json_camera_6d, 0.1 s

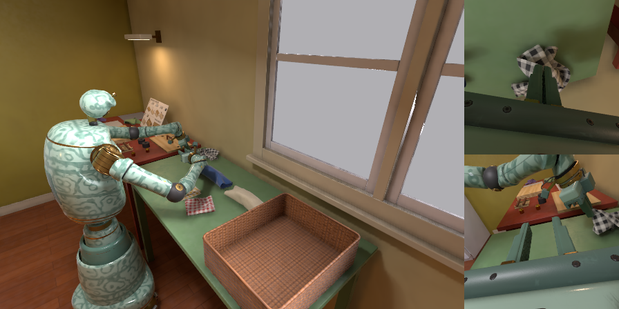R -306 -19 1550, -61 -30 73, 79 -26 55, 32. L -310 -34 1803, 35 69 63, -13 -63 76, 2. Base. Camera 819, 0 -90 -43
{"right": {"position": [-0.306, -0.019, 1.550], "rotation": [-0.026, -0.918, -0.395, 0.791, -0.260, 0.553], "gripper": 0.032}, "left": {"position": [-0.310, -0.034, 1.803], "rotation": [-0.929, 0.347, 0.128, -0.131, -0.633, 0.763], "gripper": 0.002}, "base": [0.000, 0.000, 0.000]}

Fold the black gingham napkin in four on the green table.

{"right": {"position": [-0.306, -0.019, 1.550], "rotation": [-0.026, -0.918, -0.395, 0.792, -0.260, 0.553], "gripper": 0.032}, "left": {"position": [-0.316, -0.062, 1.784], "rotation": [-0.969, 0.236, 0.073, -0.114, -0.688, 0.716], "gripper": 0.000}, "base": [0.000, 0.000, 0.000]}
